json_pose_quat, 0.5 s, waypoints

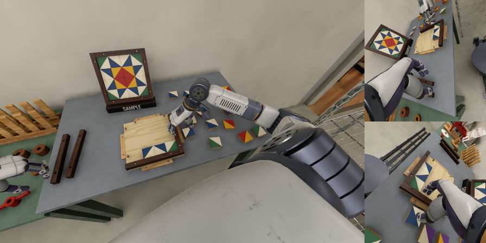R 418 -254 883, -5 -15 -99, 29 94 -16, 63, tips 15 8 124, 24 86 126, 6 86 125, -10 40 66, -22 39 59. L 479 270 961, 0 1 -100, -26 97 1, 38, tips 15 -20 125, 24 -74 125, 6 -73 125, -10 -40 66, -21 -39 59. Base. Head -35 52. Camera 111 -42 1433, 50 -35 -79, -57 -82 0
{"right": {"position": [0.418, -0.254, 0.883], "rotation": [0.013, -0.147, -0.986, 0.079], "gripper": 0.063, "thumb": [0.015, 0.008, 0.124], "index": [0.024, 0.086, 0.126], "middle": [0.006, 0.086, 0.125], "ring": [-0.010, 0.040, 0.066], "little": [-0.022, 0.039, 0.059]}, "left": {"position": [0.479, 0.270, 0.961], "rotation": [0.000, -0.129, 0.992, 0.003], "gripper": 0.038, "thumb": [0.015, -0.020, 0.125], "index": [0.024, -0.074, 0.125], "middle": [0.006, -0.073, 0.125], "ring": [-0.010, -0.040, 0.066], "little": [-0.021, -0.039, 0.059]}, "base": [0.000, 0.000, 0.000], "head": [-0.603, 0.915]}

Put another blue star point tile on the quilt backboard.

{"right": {"position": [0.403, -0.414, 0.874], "rotation": [0.003, -0.142, -0.990, 0.026], "gripper": 0.064, "middle": [0.006, 0.086, 0.126], "little": [-0.021, 0.039, 0.059]}, "left": {"position": [0.479, 0.271, 0.961], "little": [-0.021, -0.039, 0.060]}, "head": [-0.601, 0.916]}
